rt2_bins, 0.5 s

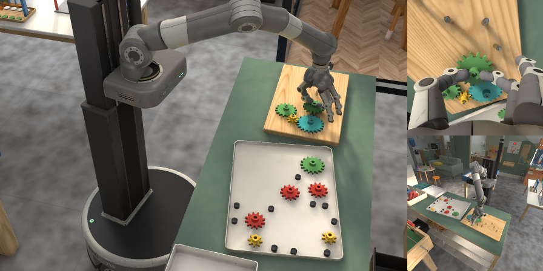R 613 376 51, 4 -1 -100, 96 -27 4, 18, tips 0 -22 157, 30 95 176, 0 19 159, -30 95 176. Base. Camera 950 -1252 1350, -34 66 -67, 89 46 0

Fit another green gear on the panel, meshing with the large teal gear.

0 128 128 120 128 128 128 250 128 128 128 128 128 128 128 128 128 128 128 128 128 128 128
